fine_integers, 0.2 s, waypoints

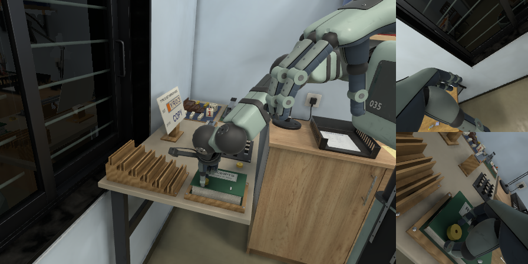R 511 -141 888, 0 1 -100, -41 -91 -1, 22, tips 13 16 104, 13 63 105, 6 37 60, -9 34 53. L 493 243 1245, 0 0 -100, -100 0 0, 81, tips 13 10 103, 18 -89 104, 3 -89 105, -11 -90 102. Base. Camera 662 472 1315, -17 -90 -40, -98 15 8
51070,-14071,88767,-30653,6576,-12,2165,1253,1562,10400,1256,6285,10500,567,3689,6031,-870,3425,5327,49263,24257,124451,22203,-22194,-5,8060,1261,1029,10332,1773,-8899,10427,336,-8948,10526,-1055,-9014,10208,0,0,0

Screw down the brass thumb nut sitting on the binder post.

51052,-14157,88691,-31265,-2895,49,2223,1228,1587,10387,1256,6348,10497,567,3691,6162,-873,3397,5454,49281,24252,124434,22212,-22206,-7,8060,1261,1029,10332,1774,-8899,10427,337,-8948,10526,-1055,-9014,10208,-2,-3,0
